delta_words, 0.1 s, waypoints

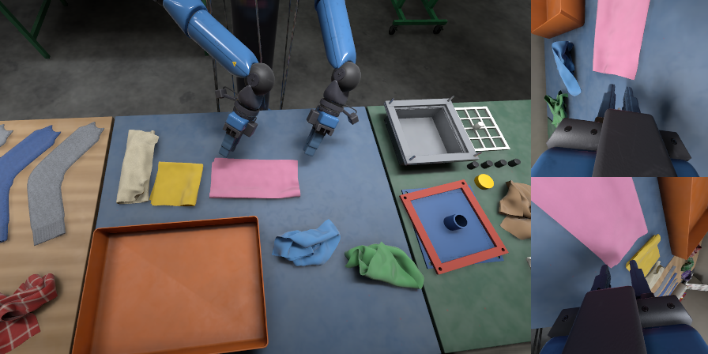R -78 633 354, -40 80 -45, -33 -58 -75, 37. L 172 640 363, -32 75 -58, 1 62 79, 18. Base. Camera 704, 5 92 39, 100 -6 0

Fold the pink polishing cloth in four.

R right 4 up 4 near 3 tipaway 1 cw 4 tipright 2 open 1 L right 3 up 5 near 3 tipnear 1 open 3 B500500500
